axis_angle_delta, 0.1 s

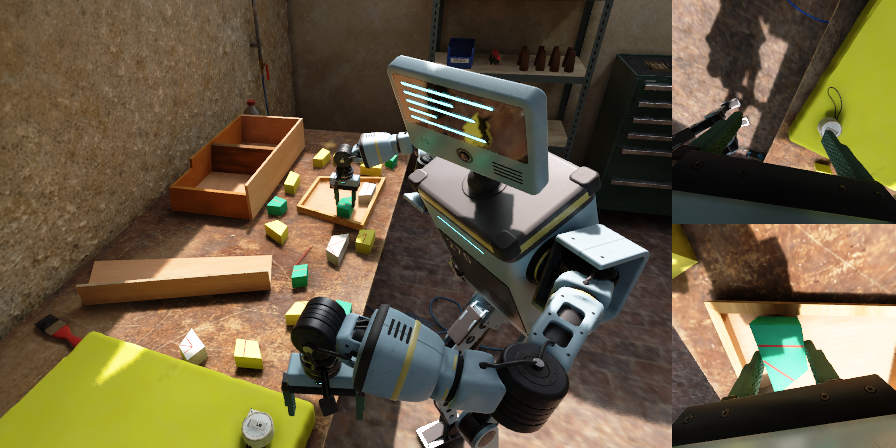R 112 -725 66, -1 -1 -100, 75 -66 0, 55. L 604 204 284, 0 1 -100, 87 -50 0, 110. Base. Camera 767 652 1007, -33 -76 -56, -90 43 -3

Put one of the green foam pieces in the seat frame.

right position: 0.2 0.2 -1.2; rotation: -0.16 -0.19 -0.97 1.1; gripper: 5.4
left position: 0.0 0.0 0.0
